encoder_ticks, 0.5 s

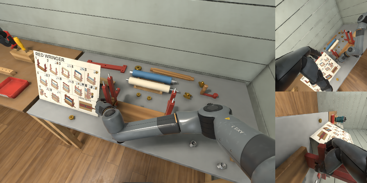R joints 53 17 -93 89 -10 -57 27, 517 151 87, 72 -23 -65, 26 96 -6, 38, tips 16 19 124, 26 74 125, 6 74 124, -15 74 121. L joints 3 77 53 128 113 -104 8, 370 349 525, 1 -1 -100, -82 57 -1, 96, tips 17 13 122, 29 -106 123, 6 -107 125, -18 -107 121. Torso joints 696. Base. Head 0 50. Camera 127 0 686, 64 0 -77, 0 -100 0
2650,2240,995,3066,1940,1396,2358,38,16,19,124,26,74,125,6,74,124,-15,74,121,2085,2922,2652,3504,3330,863,2142,96,17,13,122,29,-106,123,6,-107,125,-18,-107,121,696,0,0,2048,2047,2622

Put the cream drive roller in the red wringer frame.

2652,2230,1008,3183,1961,1270,2322,43,16,15,124,26,79,125,6,79,125,-15,79,121,2085,2921,2652,3505,3330,863,2142,96,17,13,122,29,-106,123,6,-107,125,-18,-107,121,696,0,0,2048,2047,2622
